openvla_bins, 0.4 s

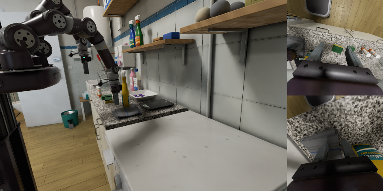R -184 45 1020, 6 96 26, -30 -23 93, 46. L -433 -176 1152, 7 97 24, -41 -19 89, 70. Camera 357, -6 -97 -24

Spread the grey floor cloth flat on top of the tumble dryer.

128 152 133 129 129 129 125 128 128 128 128 128 128 190
